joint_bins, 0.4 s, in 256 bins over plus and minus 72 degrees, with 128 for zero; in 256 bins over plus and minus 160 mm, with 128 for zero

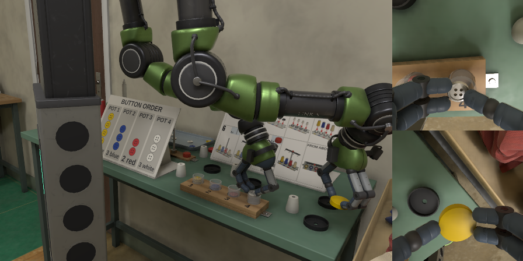R joints 33 -1 91 35 -103 70, 402 -366 92, -1 -4 -100, -17 -98 4, 33, tips 0 -27 129, 12 24 131, -12 24 130. L joints -57 5 75 15 -46 154, 315 -170 43, -2 6 -100, 26 -96 -6, 12, tips 0 15 129, 12 -14 131, -12 -14 131. Torso joints 845. Base. Camera -186 -779 429, 45 85 -27, 89 -46 3

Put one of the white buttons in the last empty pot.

128 128 128 128 128 128 36 128 128 128 128 128 128 128 128 128 128 128 128 128 128 128 0 128 128 128 128 128 128 128 128 128 128 128 128 128
